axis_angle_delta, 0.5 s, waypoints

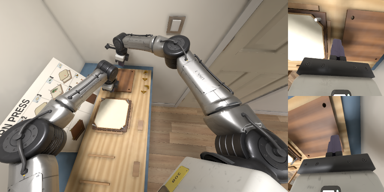R 727 -266 102, 16 15 -98, 63 -78 -2, 0. L 588 -95 101, 16 14 -98, 62 -78 -1, 0. Base. Camera 210 -43 605, 36 -31 -88, -65 -76 0

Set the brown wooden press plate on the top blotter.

right position: 2.2 -1.0 -0.8; rotation: 0.33 -0.52 0.79 7.9; gripper: 0.0
left position: -0.1 -1.9 -0.6; rotation: 0.31 -0.50 0.81 7.6
base: 0.0 0.0 0.0
